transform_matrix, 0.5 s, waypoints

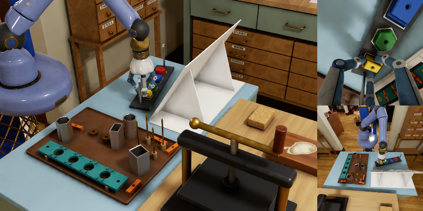R 465 240 839, 1 1 -100, 98 20 1, 29, tips 0 -21 145, 19 11 146, -21 12 146. Base. Camera 1264 -802 1660, -48 68 -56, 83 56 -3
matrix: -0.201 0.979 0.011 0.465 0.979 0.201 0.007 0.240 0.004 0.012 -1.000 0.839; gripper: 0.029; thumb: 0.000 -0.021 0.145; index: 0.019 0.011 0.146; middle: -0.021 0.012 0.146
base: 0.000 0.000 0.000

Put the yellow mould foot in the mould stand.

matrix: -0.214 0.977 0.022 0.465 0.977 0.214 0.014 0.240 0.009 0.024 -1.000 0.829; gripper: 0.014; thumb: -0.001 -0.013 0.142; index: 0.001 0.006 0.138; middle: -0.002 0.004 0.136
